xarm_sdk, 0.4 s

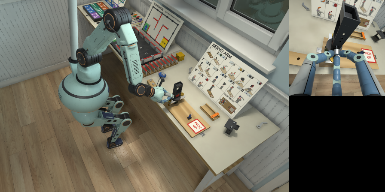R 330 -382 845, 81 -5 -58, -17 -97 -15, 8, tips 0 -16 146, 13 8 147, -5 3 142. Base. Camera -144 -1023 1734, 28 60 -75, 91 -41 2
arm.set_servo_cartesian([329.6, -381.6, 844.6, -165.7, -53.4, -21.3])
arm.set_gripper_position(49)
arm.move_thumb(0.0, -16.2, 146.3)
arm.move_index(12.8, 7.6, 146.7)
arm.move_middle(-4.6, 2.6, 142.2)
base.move(0.0, 0.0, 0.0)

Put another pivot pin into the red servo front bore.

arm.set_servo_cartesian([332.3, -381.6, 844.3, -165.7, -53.4, -21.3])
arm.set_gripper_position(0)
arm.move_thumb(-1.0, -3.2, 140.3)
arm.move_index(-0.2, -5.4, 137.7)
arm.move_middle(3.4, -1.4, 138.2)
